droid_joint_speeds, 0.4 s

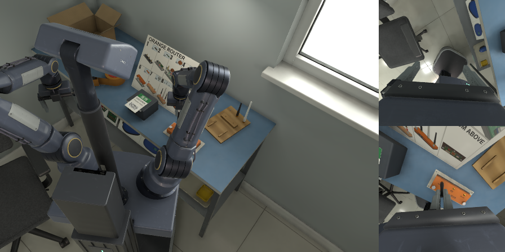R joints -11 22 -3 115 -25 48 -157, 398 -182 130, 1 1 -100, 6 -100 -1, 7. L joints -8 -11 -14 125 -25 66 29, 280 299 213, 0 0 -100, 41 -91 0, 110. Torso joints 486. Base. Camera -443 -239 1119, 62 0 -79, 11 -99 8

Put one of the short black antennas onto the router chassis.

[0.01, 0.03, 0.00, -0.02, 0.00, -0.01, 0.00, 1.00, 0.00, 0.00, 0.00, 0.00, 0.00, 0.00, 0.00, 0.00, 0.000, 0.000, 0.000, 0.000]
